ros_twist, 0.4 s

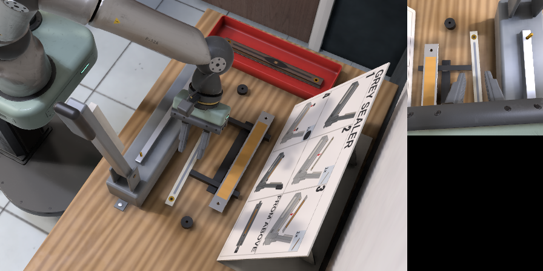R 562 -43 63, 3 -49 -87, -100 -7 0, 32. Camera 838 -514 1097, -23 43 -87, 88 47 0

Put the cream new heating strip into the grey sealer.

twist: {linear: {x: -0.001, y: -0.003, z: -0.013}, angular: {x: 0.00, y: 0.00, z: -0.01}}
gripper: {position: 0.032}
